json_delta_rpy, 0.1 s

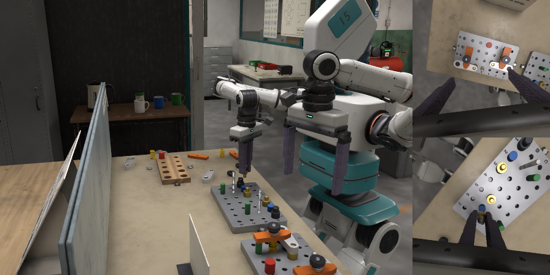R 390 -93 961, 0 0 -100, 93 36 0, 19. L 499 360 1126, 0 0 -100, 17 -99 0, 128. Base. Camera 1066 963 1476, -42 -86 -30, -90 44 0

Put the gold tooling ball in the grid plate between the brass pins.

{"right": {"position": {"x": -4.4, "y": 23.6, "z": -6.9}, "grip": 0.00}}
